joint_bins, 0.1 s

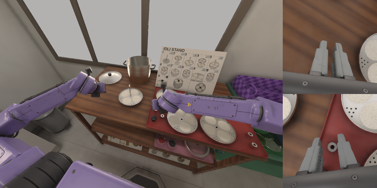R joints 111 24 76 114 54 73 49, 486 41 842, 49 26 -83, 47 -88 0, 30. L joints 154 94 41 136 30 103 31, 465 379 888, 59 23 -77, 37 -93 1, 14. Torso joints 567. Base. Head 17 45. Camera 128 24 1285, 68 21 -71, 29 -96 0

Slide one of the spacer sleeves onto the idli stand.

126 128 126 128 125 127 130 80 128 128 128 128 128 128 128 37 128 128 128 128 128 128
